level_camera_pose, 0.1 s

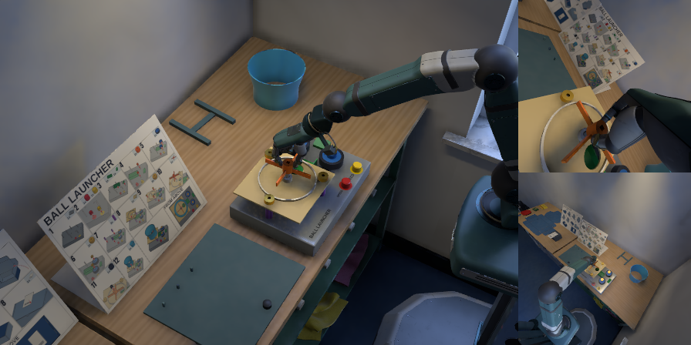R 80 1233 1166, 2 100 6, -99 1 16, 12, tips 15 27 124, 15 64 125, 6 45 62. Base. Camera 2249, 0 74 68, 100 0 0
R520808542502600506401501516012t500500500i500500500m500500500 B500500500

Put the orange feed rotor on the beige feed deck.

R520810542502600506401501516000t501516495i503485495
